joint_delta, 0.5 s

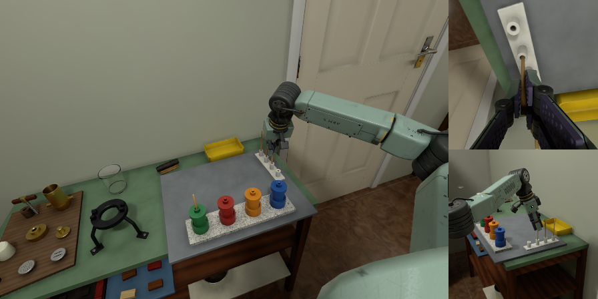R joints 43 95 -81 99 -100 86 -128, 817 68 115, 34 3 -94, -9 100 0, 4. Torso joints 582. Base. Camera 184 201 596, 80 6 -60, 1 -100 -8

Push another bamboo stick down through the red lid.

R488555564482561557499496 B500500500
